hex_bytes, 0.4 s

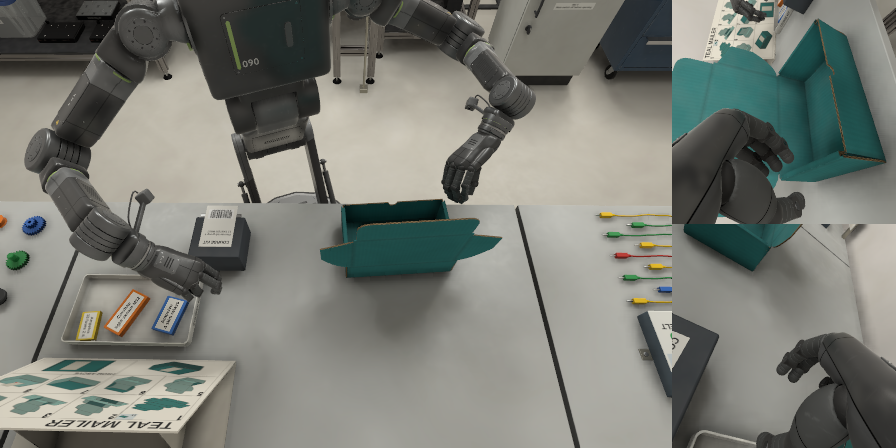R -303 778 324, 0 100 0, 97 0 -22, 60, tips 15 9 124, 24 84 125, 6 85 125, -10 41 66, -21 39 59. L 276 752 530, 9 87 -48, 91 12 40, 30, tips 15 -24 124, 21 -69 125, 4 -69 126, -12 -69 122, -28 -71 109. Base. Camera 1740, -1 86 51, 100 2 0

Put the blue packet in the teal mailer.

51E4EF9B981180388A6098008008008008008008008008008008008008008008007FF7FB800800800800B27800800800800800800800800800800800800800800800800800800
